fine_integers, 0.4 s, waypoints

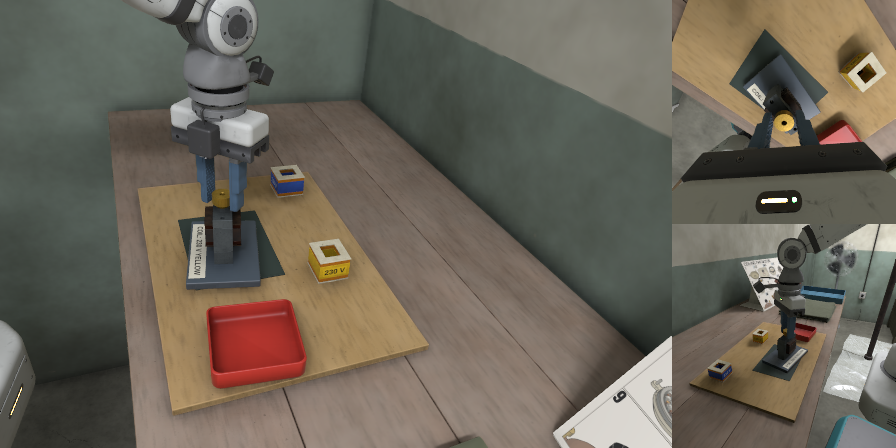R 422 255 951, 0 0 -100, 85 -53 0, 33. Camera 438 -328 1305, 20 81 -56, 98 -17 10
42216,25495,95079,27418,15261,33,3288

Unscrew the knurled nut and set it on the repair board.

42210,25497,95080,28731,12659,93,3288
